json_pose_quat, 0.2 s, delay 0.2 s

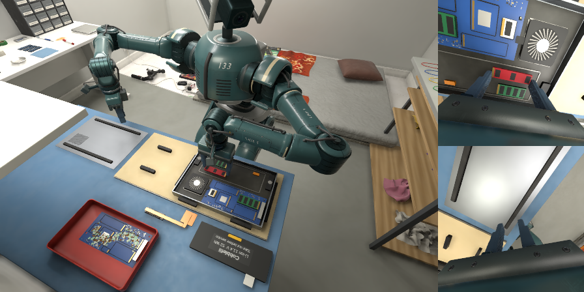R 401 -237 92, 1 0 -100, -51 -86 -1, 30. L 335 195 44, -1 0 -100, 25 -97 0, 79. Base. Camera 688 481 637, -54 -42 -73, -62 78 0
{"right": {"position": [0.401, -0.237, 0.092], "rotation": [0.003, -0.964, 0.265, -0.005], "gripper": 0.030}, "left": {"position": [0.335, 0.195, 0.044], "rotation": [0.001, 0.992, 0.127, -0.003], "gripper": 0.079}, "base": [0.000, 0.000, 0.000]}

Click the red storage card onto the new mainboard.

{"right": {"position": [0.401, -0.237, 0.091]}, "left": {"position": [0.357, 0.250, 0.056], "rotation": [0.004, 0.991, 0.132, -0.006], "gripper": 0.069}}
